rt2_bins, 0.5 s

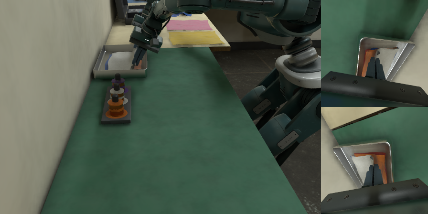R 526 -236 46, 42 17 -89, -90 -1 -43, 2. L 525 -33 46, 43 -16 -89, 90 1 43, 2. Base. Camera 478 1162 449, -3 -89 -45, -100 4 -1

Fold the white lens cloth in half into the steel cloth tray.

0 128 128 127 128 130 128 255 128 128 127 128 130 128 254 128 128 128
